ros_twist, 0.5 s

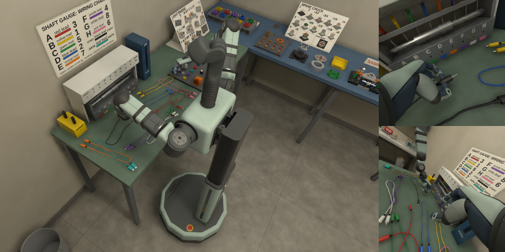R 393 -301 1101, 4 42 -91, 67 66 33, 14, tips 13 21 105, 13 58 105, 6 36 62, -8 34 55. L 577 4 892, 2 -49 -87, -100 -5 1, 3, tips 14 -27 90, 17 -48 92, 5 -38 53, -8 -36 47. Base. Camera -221 718 2106, 27 -56 -79, -85 -53 8

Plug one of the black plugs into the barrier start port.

right_twist: {linear: {x: 0.000, y: 0.000, z: 0.000}, angular: {x: 0.00, y: 0.00, z: 0.00}}
right_gripper: {position: 0.014}
right_thumb: {thumb_x: 0.000, thumb_y: 0.000, thumb_z: 0.000}
right_index: {index_x: 0.000, index_y: 0.000, index_z: 0.000}
right_middle: {middle_x: 0.000, middle_y: 0.000, middle_z: 0.000}
right_ring: {ring_x: 0.000, ring_y: 0.000, ring_z: 0.000}
left_twist: {linear: {x: 0.009, y: 0.171, z: 0.007}, angular: {x: -0.03, y: 0.18, z: 0.60}}
left_gripper: {position: 0.000}
left_thumb: {thumb_x: -0.001, thumb_y: -0.004, thumb_z: -0.002}
left_index: {index_x: 0.001, index_y: 0.004, index_z: -0.002}
left_middle: {middle_x: 0.000, middle_y: 0.000, middle_z: 0.000}
left_ring: {ring_x: 0.000, ring_y: 0.000, ring_z: 0.000}
cmd_vel: {linear: {x: 0.000, y: 0.000}, angular: {z: 0.000}}
